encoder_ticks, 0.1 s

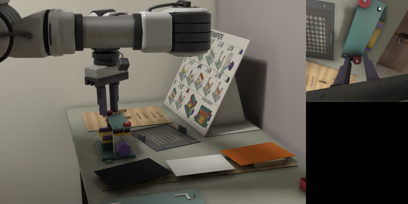R joints 7 88 -94 126 -94 88 169, 453 323 819, 0 0 -100, -75 -66 0, 28. Torso joints 591. Base. Camera 429 -958 1191, 10 96 -27, 99 -12 -3
2124,3053,978,3485,983,3044,3966,28,591,0,0,2048

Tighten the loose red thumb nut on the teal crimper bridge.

2123,3061,975,3484,987,3037,3753,28,591,0,0,2048
